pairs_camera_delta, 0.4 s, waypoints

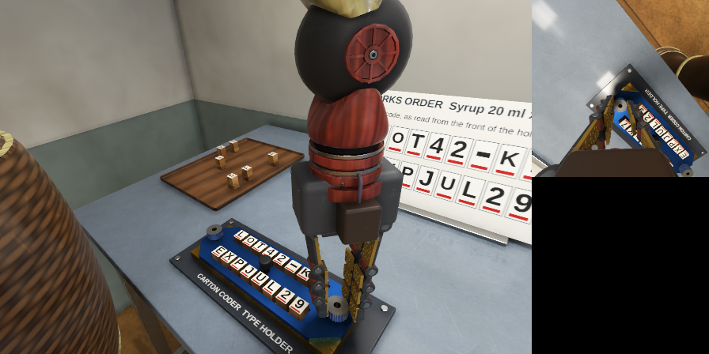R 86 146 350, 8 87 48, -99 13 -6, 26. Base. Camera 370, -9 -87 -49

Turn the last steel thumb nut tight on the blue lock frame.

position x=+0 y=+0 z=+0 rotation rx=+4.6 ry=+44.8 rz=+25.2 grip=-26 | base forward=+0 left=+0 turn_left=+0.0
